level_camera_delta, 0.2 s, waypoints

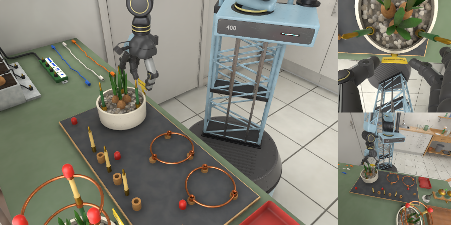R -102 544 882, -5 100 -2, -60 -1 80, 62, tips 0 -44 176, 30 98 175, 0 41 178, -30 98 175. Camera 684, -1 62 78, 100 1 0

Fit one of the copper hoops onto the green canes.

R500478500500500500518t500490500i500519488m500508500r500517490
